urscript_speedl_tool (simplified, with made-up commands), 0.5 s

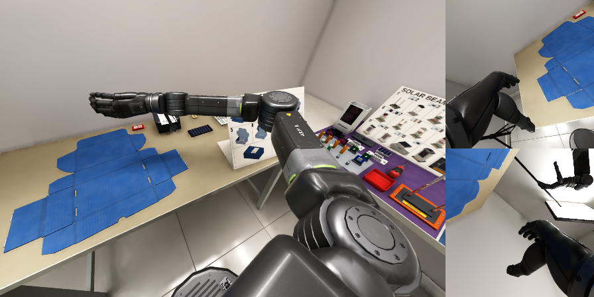R -346 253 464, -82 -2 57, -57 5 -82, 80, tips 15 -1 124, 21 94 125, 4 94 125, -13 94 122, -27 92 108. L -550 289 59, 0 100 0, 63 0 -77, 96, tips 15 12 123, 21 -106 124, 4 -106 125, -13 -107 122, -28 -104 102. Base. Head -40 39. Camera 1317, 5 69 72, 100 -7 0

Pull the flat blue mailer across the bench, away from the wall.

right: speedl(in_tool([0.183, -0.019, 0.025, 0.90, 1.30, 1.16]), a=5)
right: rq_move(42)
right: set_thumb([0.000, 0.000, 0.000])
right: set_index([0.000, 0.000, 0.000])
right: set_middle([0.000, 0.000, 0.000])
right: set_ring([0.000, 0.000, 0.000])
right: set_little([0.000, 0.000, 0.000])
left: speedl(in_tool([-0.001, 0.000, 0.000, 0.00, 0.00, 0.00]), a=5)
left: rq_move(0)
left: set_thumb([0.000, 0.000, 0.000])
left: set_index([0.000, 0.000, 0.000])
left: set_middle([0.000, 0.000, 0.000])
left: set_ring([0.000, 0.000, 0.000])
left: set_little([0.000, 0.000, 0.000])
set_base([0.000, 0.000, 0.000])
set_head([0.00, 0.00])
